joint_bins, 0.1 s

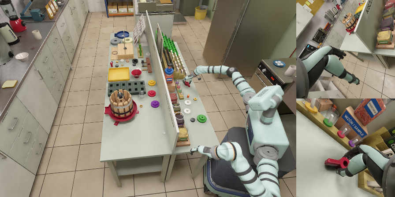R joints 76 92 -86 63 146 -43 -26, 578 -586 19, 0 0 -100, 99 12 0, 34, tips 13 15 105, 18 61 106, 3 63 105. L joints 99 99 -44 103 135 -104 53, 495 338 342, 0 0 -100, -97 26 0, 78, tips 13 6 104, 18 -85 105, 3 -84 105. Torso joints 147. Base. Camera 685 778 1221, 15 -66 -74, -98 -22 0

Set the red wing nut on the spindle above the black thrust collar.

128 128 128 128 128 128 128 52 129 132 126 128 125 127 128 126 127 128 128 128 128 128 128 128 247 128 128 128 128 128 128 128 128 128 128 128 128 128
